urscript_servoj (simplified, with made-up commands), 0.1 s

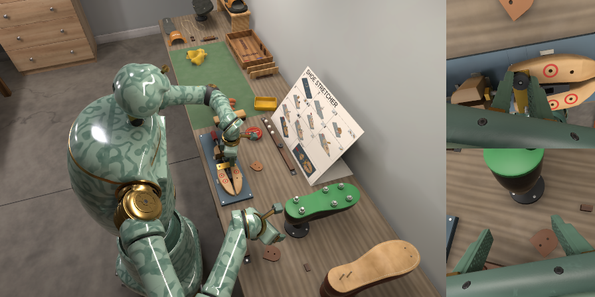R joints 68 75 -60 136 83 -74 -127, 474 -245 120, 50 29 -82, 50 -87 0, 84. L joints 74 28 -70 122 122 -137 -58, 405 88 67, 1 0 -100, -27 -96 0, 21. Torso joints 230. Base. Camera 292 -664 1015, 7 66 -75, 99 -15 -4
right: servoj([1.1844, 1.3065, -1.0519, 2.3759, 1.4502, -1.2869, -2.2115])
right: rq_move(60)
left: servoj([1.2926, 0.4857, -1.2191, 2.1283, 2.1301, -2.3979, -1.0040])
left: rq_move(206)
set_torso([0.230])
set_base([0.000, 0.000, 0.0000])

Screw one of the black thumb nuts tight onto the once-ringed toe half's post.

left: servoj([1.2882, 0.4882, -1.2145, 2.1285, 2.1274, -2.3951, -1.0127])
left: rq_move(171)
set_base([0.000, 0.000, -0.0001])
